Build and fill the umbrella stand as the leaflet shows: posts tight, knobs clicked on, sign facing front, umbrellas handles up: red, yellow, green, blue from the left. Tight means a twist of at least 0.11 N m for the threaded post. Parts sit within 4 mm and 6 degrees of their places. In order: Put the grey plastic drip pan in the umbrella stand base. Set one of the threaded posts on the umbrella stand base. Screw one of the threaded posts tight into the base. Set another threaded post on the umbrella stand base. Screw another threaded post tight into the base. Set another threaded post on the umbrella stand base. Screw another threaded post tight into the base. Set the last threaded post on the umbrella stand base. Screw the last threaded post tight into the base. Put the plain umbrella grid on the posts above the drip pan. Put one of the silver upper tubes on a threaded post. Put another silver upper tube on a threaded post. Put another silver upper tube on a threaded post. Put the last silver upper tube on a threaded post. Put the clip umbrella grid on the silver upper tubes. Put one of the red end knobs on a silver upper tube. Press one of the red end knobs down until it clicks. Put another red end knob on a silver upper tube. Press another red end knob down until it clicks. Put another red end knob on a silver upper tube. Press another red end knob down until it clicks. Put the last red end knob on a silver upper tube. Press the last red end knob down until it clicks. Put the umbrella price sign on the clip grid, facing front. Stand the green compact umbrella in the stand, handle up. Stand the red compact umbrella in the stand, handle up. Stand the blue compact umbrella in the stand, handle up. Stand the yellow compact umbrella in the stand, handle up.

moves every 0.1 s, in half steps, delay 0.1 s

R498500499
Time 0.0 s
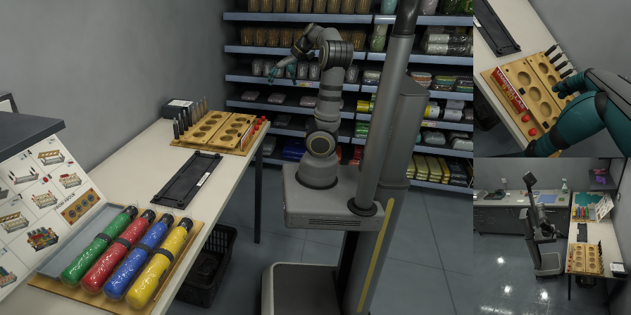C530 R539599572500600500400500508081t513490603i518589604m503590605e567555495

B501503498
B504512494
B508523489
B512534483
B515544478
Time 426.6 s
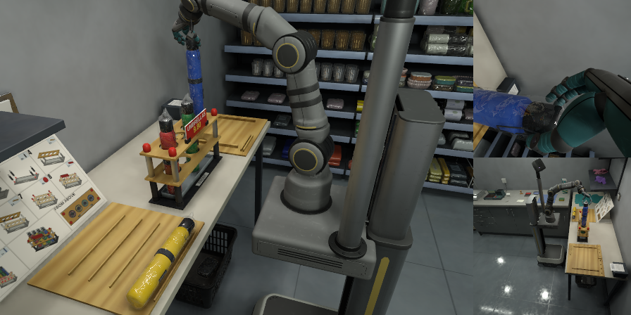C530 R455549524528575560412496547048t513508604i518568606m503570605e528541447

hold
hold
R498500501
R498504501
R498506501
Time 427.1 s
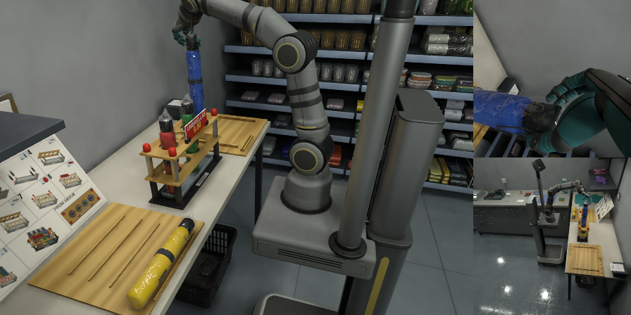C530 R455549524528575559412496547048t513508604i518568606m503570605e528541447

R498506501
R498506501
R498508501
R498510499
R500514500
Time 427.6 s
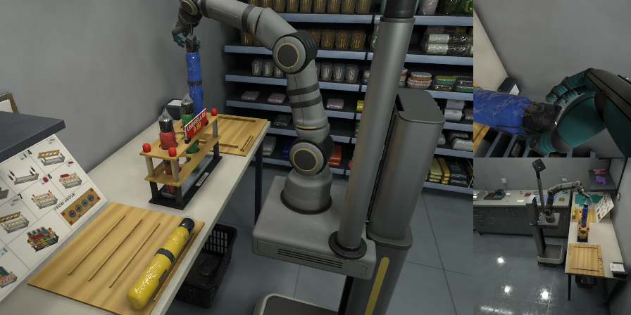C530 R454551524528575560412496547048t513508604i518568606m503570605e528541447

R500516500
R500520500
hold
hold
hold
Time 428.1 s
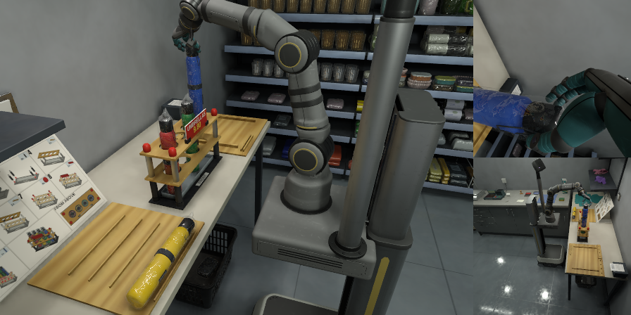C530 R454555524528575559412496547048t513508604i518568606m503570605e529541446

hold
R500524500
R498550499
R498576499
R498586499
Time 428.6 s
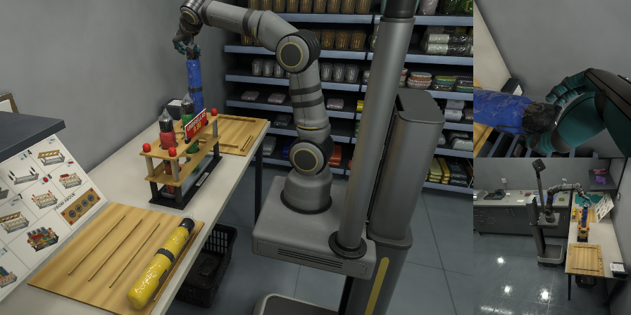C530 R454558524528575560412496547048t513508604i518568606m503570605e530541446

R498584499
R499576498
R501562498
R500550500
R500532500
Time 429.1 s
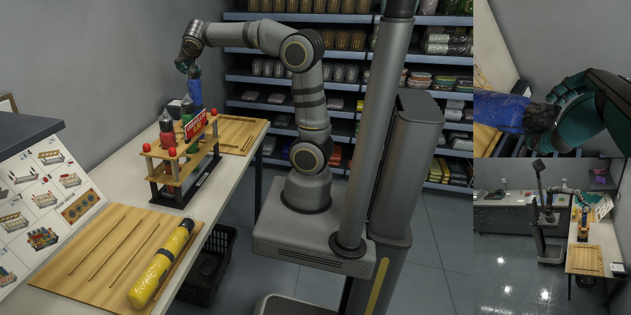C530 R454574524528575560412496547048t513508604i518568606m503570605e532540445

hold
hold
hold
hold
R500522500i498491499m501494499
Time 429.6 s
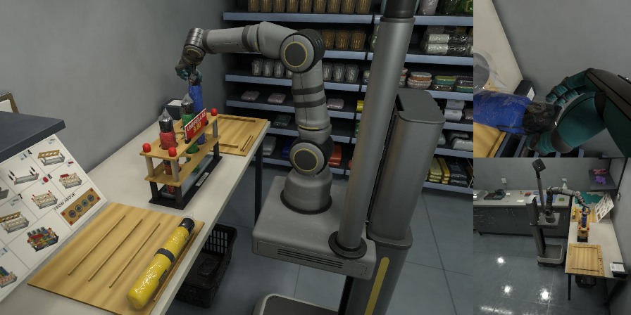C530 R454579524528575560412496547048t513508604i518568606m503570605e532540445

R500546500
R499570502
R499580502
R500576500
R500568500
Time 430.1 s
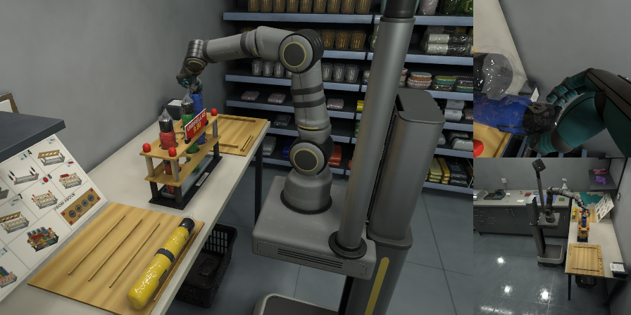C530 R454588524528575560412496547048t513508604i517568605m504570605e531540445

R498554499
R498540499
R499524498
hold
R500504500
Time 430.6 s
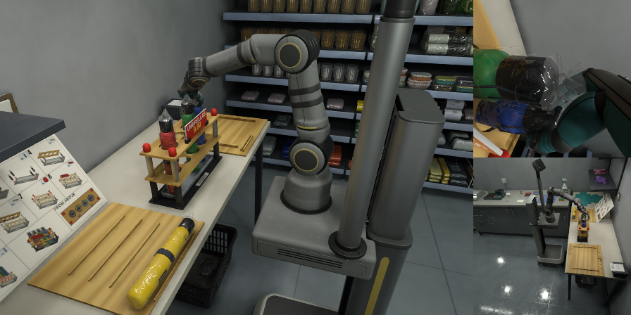C530 R454599524528575560412496547048t513508604i517568605m504570605e529541446

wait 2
Rt501508500i500495500m501497500
Rt501500500i501500500m501500500
Rt500499500i500501500m500501500
Rt500499500i500502500m500502500
Rt500498500i499502500m500502500
Rt500497500i500503500m500503500
Rt501494500i500507500m500506500
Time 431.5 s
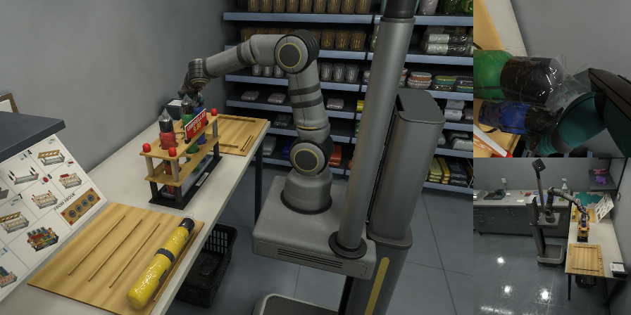C530 R454599524528575560412496547054t512506604i517571606m504573606e529541446

Rt501496500m500505500
hold
hold
R499486502
R499458502
R499430489498500499500t500502500
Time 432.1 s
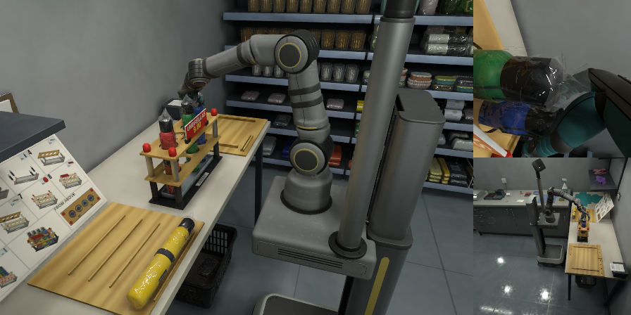C530 R454599524528575560412496547064t513501605i517577606m504578606e529541446

R494410467496500501500t500507500i500496500m500498499
R487418430492500500500t500502500i501500500m500500499
R479446393488498499500t500508500i500495500m500497500
R474474363484498498500t500498500i500500499m500499500
R470490347482500497500
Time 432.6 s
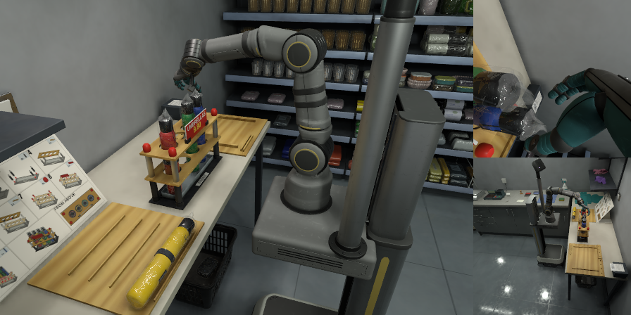C530 R453585515528577557412497547058t513506605i518575606m504577605e533540443

R471496343482500497500i500502500
R470498341482500497500
R470500341482500497500
R470500341482500497500
R472504341480500497500
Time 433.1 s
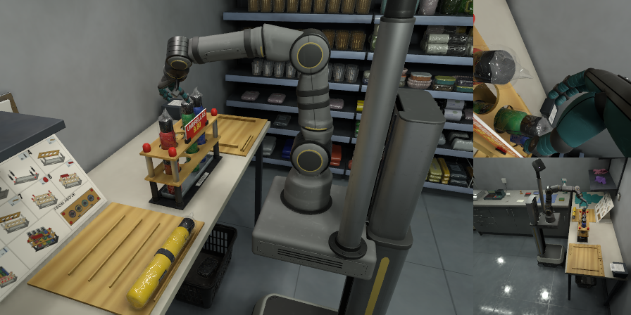C530 R447584483529583548412504547059t513504605i518576605m504576605e535539440

R475512344478500498500
R483536353472498497500
R494566368466498495500
R507596388460498495500
R518620410456498494500
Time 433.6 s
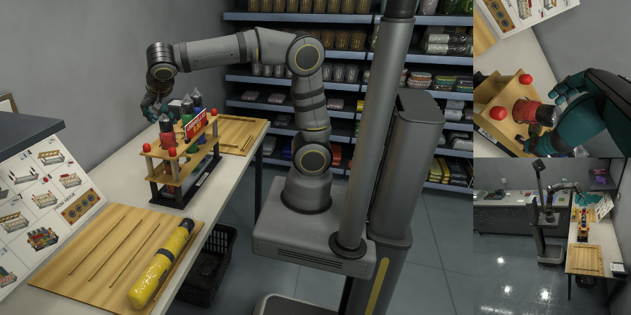C530 R442589451530589534411513544059t513504605i518576605m504576605e530540438

R524632426452498495500
R528640433452498493500
R529642439454498494500
R527640445458498495500
R522636456464500497500
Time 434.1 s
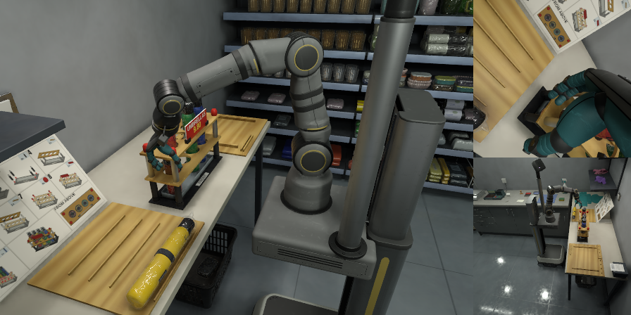C530 R447615433534594505412530536059t513504605i518576605m504576605e529540438

R517628467473500499500
R511616480482500499500e450516516
R507600489
R503572497
R502542501
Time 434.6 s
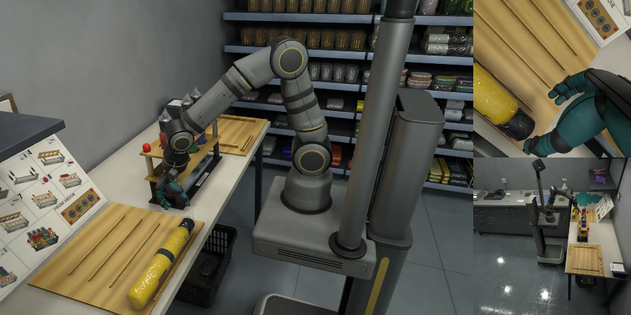C530 R450641426536593489412537530059t513504605i518576605m504576605e520543440

R500518500
hold
hold
hold
R505516503
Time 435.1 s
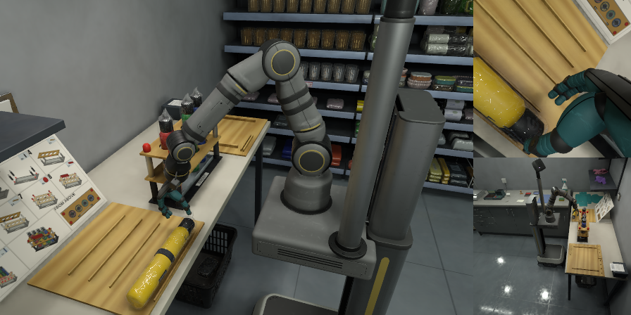C530 R450646425535593488412537530059t513504605i518576605m504576605e517544440

R509534505
R514546504
R516548502
R516544500
R515540498
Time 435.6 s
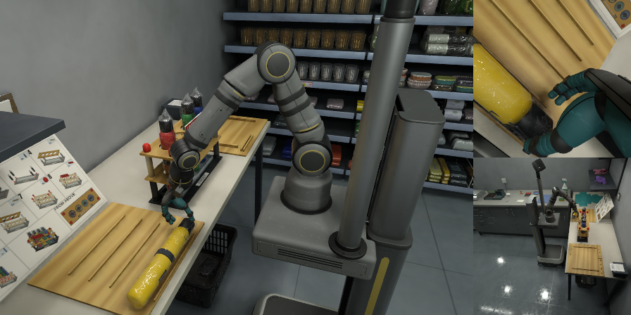C530 R452653426535593488412537530059t513504605i518576605m504576605e515545440

R511528499
hold
hold
Rt500503500i500498500m500497500
Rt500508500i500492500m500492500
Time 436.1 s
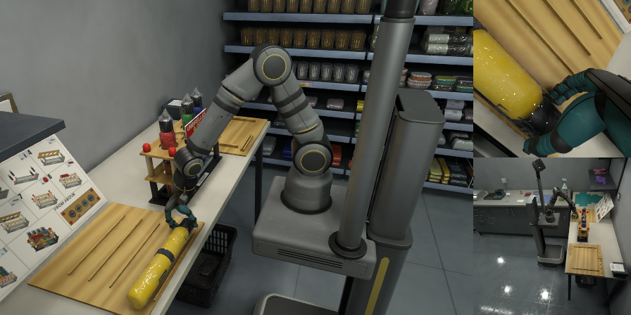C530 R454658425535593488412537530059t513504605i518576605m504575605e513546439

Rt500512500i500488500m500488500
Rt500499500i500488500m500488500
Rt500503500i500499500m499500500
Rt500512499i500498499m500501499
Rt501522498i500496499m500501499
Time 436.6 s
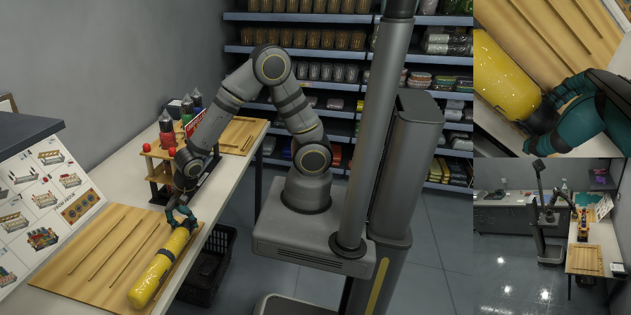C530 R454658425535593488412537530052t513504605i518568606m503568606e512546439

Ri500492499m500497499
Rt501518498i500489499m500492499
Ri500488499
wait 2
R499482502502500509500
R498460501506500518500
R496428501509498527500
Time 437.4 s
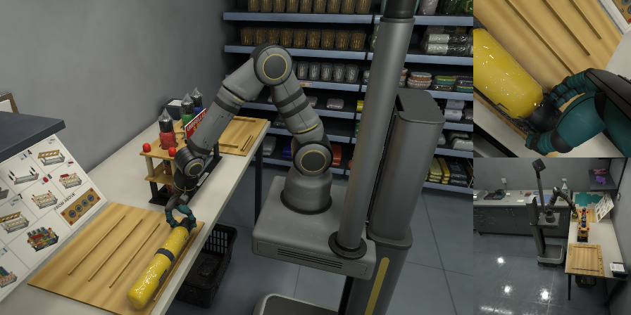C530 R454657425533594489411535530049t513508604i518570605m503570605e513546439

R493400502510496532500
R493378504512494534500
R491366504511494536500
R494362500510494534500
R498362499508496531500
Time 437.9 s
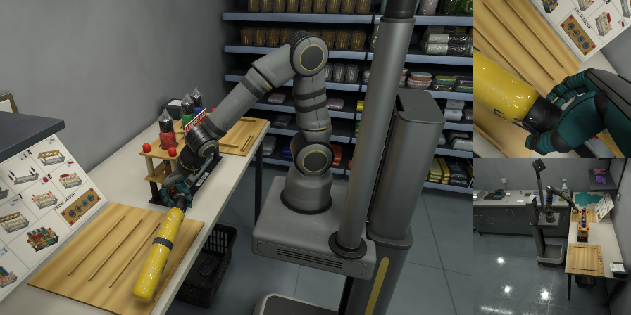C530 R452635426511599497405512529049t513508604i518570605m503570605e532540437

R505370497507500527500
R507378496505504520500
R510396494503504513500
R510412492500506506500
R510430494501506502500
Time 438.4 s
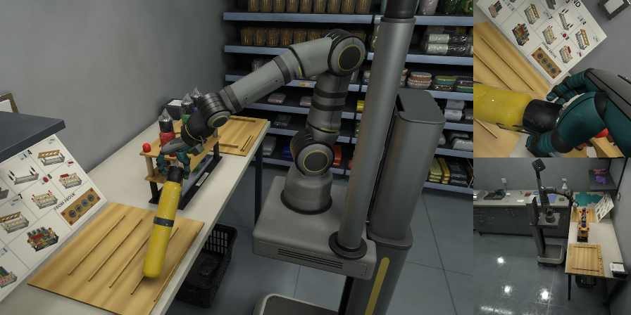C530 R452611425496600502405495529049t512508604i518570605m503569605e551540437

R508444494504506499500
R505460495511504497500
R503470495518502494500
R499472496527502491500
R497464495537504487500
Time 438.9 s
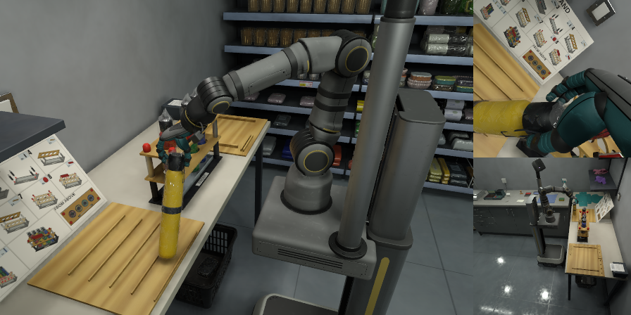C530 R454601424497600509405494532049t512508604i518569605m503569605e555540436

R497444495541504484500
R497422495543504485500
R492396498545502485500
R488376499545502485500
R481362503543502487500
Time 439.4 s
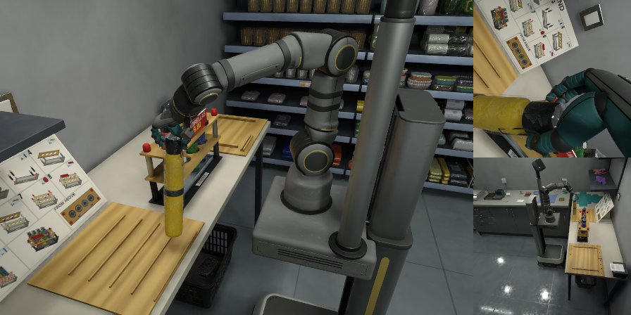C530 R453587424508592538405495532049t513508604i519569605m503569605e547539435

R474356505539504487500
R468356510530504489500
R461360513523502492500
R463372515514502493500
R467388514
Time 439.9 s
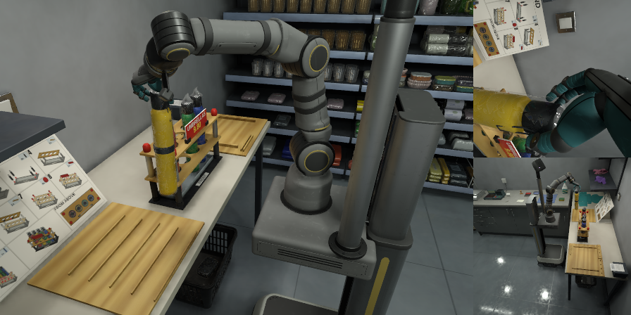C530 R448558425515580558405495532049t513508604i519569605m503569605e531540434

R476412514
R482436512
R489460510t501518498i498490499m501494499
hold
hold
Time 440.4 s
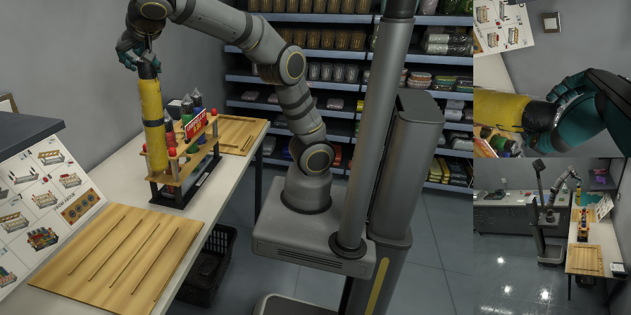C530 R443543427517579559406496533049t513508604i518569605m503569605e518544430

R499496502
hold
hold
R501496513
R504494524502500501500
